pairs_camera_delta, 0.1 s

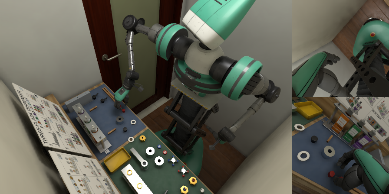R -150 57 1182, 0 65 76, -77 49 -42, 29, tips 15 25 124, 23 69 125, 6 69 125, -10 40 66, -21 39 59. L 422 229 1140, -25 -23 94, -64 -69 -34, 96, tips 15 12 123, 21 -106 124, 4 -106 125, -13 -107 122, -28 -104 102. Base. Camera 1846, 0 -66 -76

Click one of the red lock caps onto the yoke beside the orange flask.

R: position x=-1 y=+10 z=+11 grip=-1 thumb thumb_x=+1 thumb_y=-1 thumb_z=+0 index index_x=-1 index_y=+0 index_z=+0 middle middle_x=+0 middle_y=+0 middle_z=+0 ring ring_x=-1 ring_y=+0 ring_z=+0 little little_x=+0 little_y=+0 little_z=+0 | L: position x=+0 y=+0 z=+0 | base forward=+0 left=+0 turn_left=+0.0
